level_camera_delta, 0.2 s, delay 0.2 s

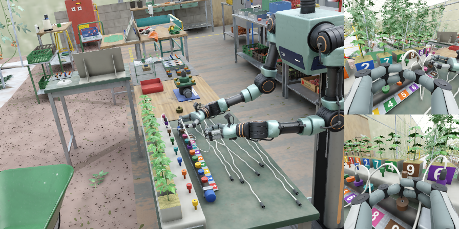R -44 757 1598, -78 5 -62, -62 -5 78, 2, tips 0 -11 130, 12 6 131, -12 10 132. L 69 678 1344, -89 14 44, 45 0 90, 2, tips 0 11 129, 12 -7 131, -12 -9 131. Base. Camera 843, -5 40 92, 99 12 0

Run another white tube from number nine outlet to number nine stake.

R502493504500500500498t500517487i500486491m500483490 L500500500500500500498t500483488i500513492m500516491 B500500500
